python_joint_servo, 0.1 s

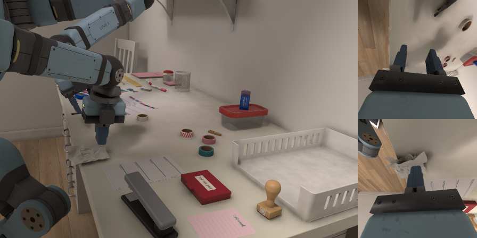R joints 89 2 -105 88 -83 76 -52, 496 100 50, -13 -1 -99, 68 72 -10, 0. L joints 106 36 -123 140 72 -84 68, 368 212 92, 21 28 -94, 55 76 35, 45. Torso joints 164. Camera 905 -485 341, -31 90 -32, 94 34 6
right.servo_j([1.554, 0.037, -1.837, 1.533, -1.447, 1.328, -0.916])
right.gripper.move(0.000)
left.servo_j([1.850, 0.635, -2.150, 2.442, 1.254, -1.468, 1.187])
left.gripper.move(0.045)
torso.move(0.164)

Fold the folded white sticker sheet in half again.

right.servo_j([1.532, 0.048, -1.822, 1.505, -1.391, 1.340, -0.835])
left.servo_j([1.825, 0.553, -2.139, 2.431, 1.243, -1.499, 1.256])
left.gripper.move(0.048)
torso.move(0.169)
